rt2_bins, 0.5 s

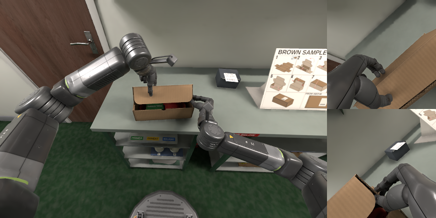R 527 -111 953, 79 54 -29, 58 -81 6, 1, tips 17 34 125, 23 50 126, 6 49 124, -10 43 56, -22 41 51. L 528 81 1002, -7 -1 -100, -100 3 7, 48, tips 16 -15 125, 23 -78 125, 6 -78 125, -10 -40 63, -21 -40 57. Base. Head 3 45. Camera 102 4 1356, 66 4 -75, 6 -100 0

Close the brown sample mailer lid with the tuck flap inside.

0 128 129 129 128 128 128 255 128 128 128 128 128 128 128 128 128 128 128 128 128 128 128 129 128 126 130 113 128 132 128 132 128 128 128 128 128 128 128 128 128 129 128 128 129 128 128 128 128 128
